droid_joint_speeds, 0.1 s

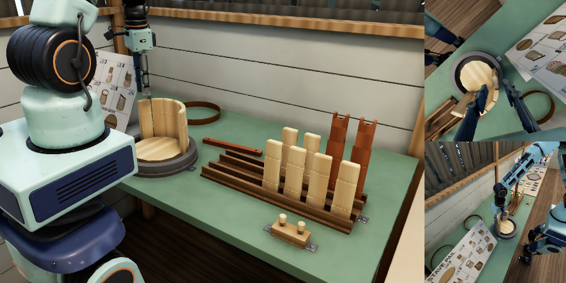R joints -5 31 32 108 -22 46 73, 432 241 210, 1 1 -100, 41 91 1, 42. Torso joints 435. Base. Camera -274 -572 545, 71 54 -45, 60 -80 -1

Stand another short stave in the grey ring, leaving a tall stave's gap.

[0.91, -0.28, 0.57, 0.31, -0.05, 0.07, -1.09, 0.70, 0.002, 0.000, 0.000, 0.00]
